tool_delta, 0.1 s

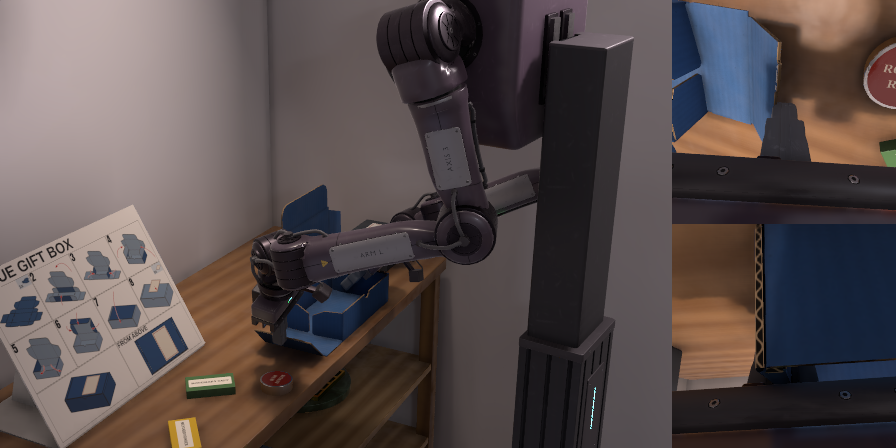R 29 815 1845, -59 74 31, -46 1 -89, 9. L -104 789 1538, -1 94 34, -44 30 -85, 0. Base. Camera 1642, 0 35 94, 100 0 0

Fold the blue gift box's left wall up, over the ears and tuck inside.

R501503501499500500498 L498472509499491501502 B500500500
